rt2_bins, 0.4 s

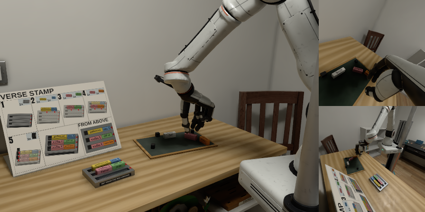R 554 194 106, 12 1 -99, 44 -90 5, 23, tips 21 44 177, 34 88 178, 9 89 178, -14 57 93, -30 56 85. Camera -533 620 548, 92 -24 -29, -25 -97 2

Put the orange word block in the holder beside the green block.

0 136 87 112 118 144 91 212 128 128 128 128 128 128 128 128 128 128 128 128 128 128 128
